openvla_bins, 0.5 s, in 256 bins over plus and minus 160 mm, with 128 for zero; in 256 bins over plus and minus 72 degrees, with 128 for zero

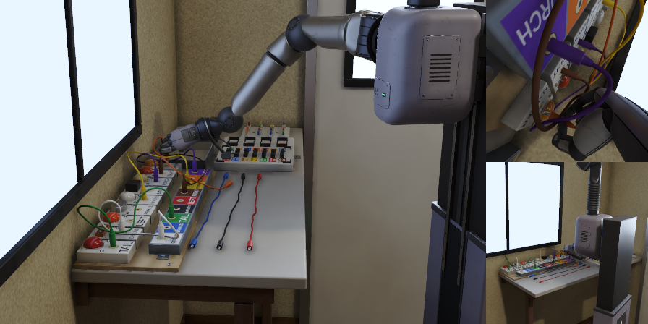R -211 -27 1813, -68 31 67, -65 18 -74, 2, tips 14 28 90, 15 47 92, 5 38 53, -8 36 47. Base. Camera 543, 0 -96 -28

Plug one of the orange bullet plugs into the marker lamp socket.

128 117 124 128 118 125 0 128 128 128 128 128 128 128 128 128 128 128 128 128 128 128
